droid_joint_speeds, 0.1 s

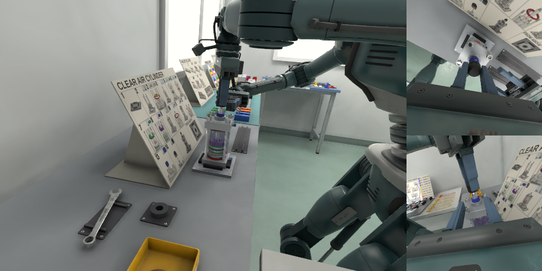R joints 33 57 -55 95 -20 52 -105, 440 -132 967, 12 99 -1, 99 -12 0, 40. L joints 89 3 -87 80 88 -93 -86, 447 -65 993, 1 0 -100, 29 -96 0, 27. Torso joints 415. Base. Camera 376 608 1143, 16 -92 -37, -98 -20 7

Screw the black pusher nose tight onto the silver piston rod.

[0.00, 0.00, 0.00, 0.00, 0.00, 0.00, 0.00, 0.63, -0.03, 0.01, 0.04, 0.01, -0.03, -0.02, -2.07, 1.00, -0.001, 0.000, 0.000, 0.00]
